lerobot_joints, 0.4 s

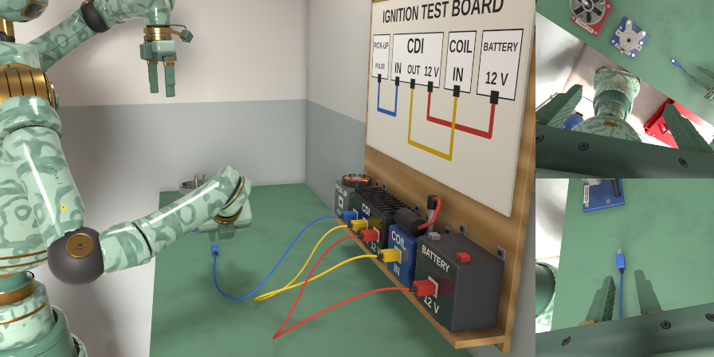R joints 9 42 1 108 112 -97 -31, 432 -278 874, 22 67 -71, 96 -29 3, 28. L joints 132 12 -96 92 -92 110 -137, 412 -2 1176, 0 0 -100, 0 -100 0, 110. Torso joints 318. Base. Camera -9 -1231 1291, 49 83 -26, 86 -51 -1
{"right_j1.pos": 9.1, "right_j2.pos": 42.5, "right_j3.pos": 1.2, "right_j4.pos": 107.5, "right_j5.pos": 112.3, "right_j6.pos": -97.1, "right_j7.pos": -31.1, "right_grip.pos": 25, "left_j1.pos": 131.7, "left_j2.pos": 11.5, "left_j3.pos": -96.3, "left_j4.pos": 91.7, "left_j5.pos": -92.3, "left_j6.pos": 109.8, "left_j7.pos": -137.1, "left_grip.pos": 100, "t1.pos": 317.5, "forward.pos": 0.0, "left.pos": 0.0, "turn_left.pos": 0.0}

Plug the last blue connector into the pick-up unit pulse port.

{"right_j1.pos": 9.3, "right_j2.pos": 42.3, "right_j3.pos": 0.2, "right_j4.pos": 106.3, "right_j5.pos": 113.7, "right_j6.pos": -98.5, "right_j7.pos": -31.6, "right_grip.pos": 25, "left_j1.pos": 131.8, "left_j2.pos": 11.5, "left_j3.pos": -96.3, "left_j4.pos": 91.6, "left_j5.pos": -92.3, "left_j6.pos": 109.9, "left_j7.pos": -137.2, "left_grip.pos": 100, "t1.pos": 317.1, "forward.pos": 0.0, "left.pos": 0.2, "turn_left.pos": 0.0}
